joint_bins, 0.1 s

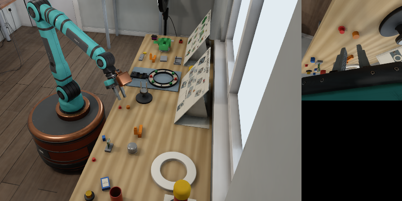R joints 46 -12 124 -10 34 18, 441 -429 78, 31 -47 -83, 84 54 1, 26. Camera 426 -1578 1029, 12 75 -65, 99 -16 0

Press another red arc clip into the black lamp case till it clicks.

129 129 130 126 125 130 60
